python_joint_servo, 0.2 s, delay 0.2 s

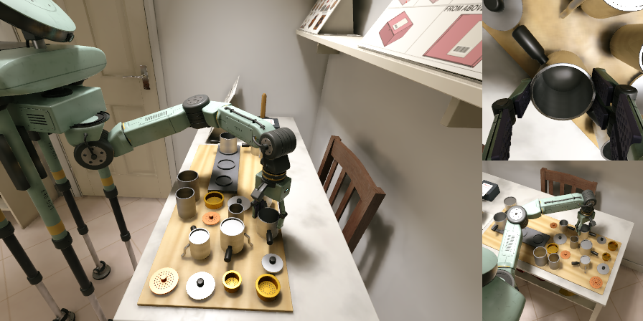R joints -32 106 91 77 -106 -92 -105, 814 -77 72, 0 0 -100, -87 50 0, 66. Torso joints 556. Base. Camera 809 -613 584, -13 85 -52, 99 17 3
arm.servo_j([-0.564, 1.852, 1.593, 1.352, -1.852, -1.611, -1.838])
arm.gripper.move(0.066)
torso.move(0.556)
base.move(0.000, 0.000, 0.000)

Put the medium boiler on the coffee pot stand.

arm.servo_j([-0.633, 1.943, 1.491, 1.347, -1.920, -1.723, -1.668])
arm.gripper.move(0.057)
